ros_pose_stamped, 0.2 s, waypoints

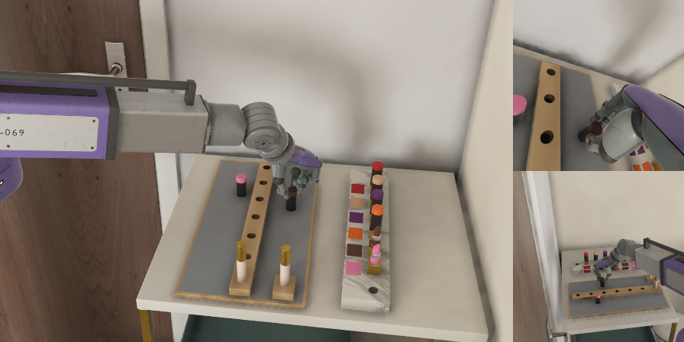R 545 480 872, 0 0 -100, 38 92 0, 15, tips 16 32 122, 23 62 123, 7 61 123, -8 31 77, -18 32 69. Base. Camera 874 -530 1619, -31 77 -55, 93 37 0
pose: {position: {x: 0.5454, y: 0.4804, z: 0.8720}, orientation: {x: 0.196, y: 0.981, z: 0.000, w: 0.000}}
gripper: {position: 0.0149}
thumb: {thumb_x: 0.0157, thumb_y: 0.0316, thumb_z: 0.1215}
index: {index_x: 0.0234, index_y: 0.0621, index_z: 0.1227}
middle: {middle_x: 0.0065, middle_y: 0.0609, middle_z: 0.1230}
ring: {ring_x: -0.0085, ring_y: 0.0311, ring_z: 0.0771}
little: {little_x: -0.0182, little_y: 0.0322, little_z: 0.0690}
base: {forward: 0.0000, left: 0.0000, turn_left: 0.000}

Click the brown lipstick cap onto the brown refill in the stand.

pose: {position: {x: 0.5454, y: 0.4804, z: 0.8720}, orientation: {x: 0.195, y: 0.981, z: 0.000, w: 0.001}}
gripper: {position: 0.0000}
thumb: {thumb_x: 0.0158, thumb_y: 0.0426, thumb_z: 0.1175}
index: {index_x: 0.0224, index_y: 0.0571, index_z: 0.1217}
middle: {middle_x: 0.0055, middle_y: 0.0539, middle_z: 0.1200}
ring: {ring_x: -0.0085, ring_y: 0.0301, ring_z: 0.0731}
little: {little_x: -0.0162, little_y: 0.0312, little_z: 0.0650}
base: {forward: -0.0001, left: 0.0000, turn_left: 0.000}
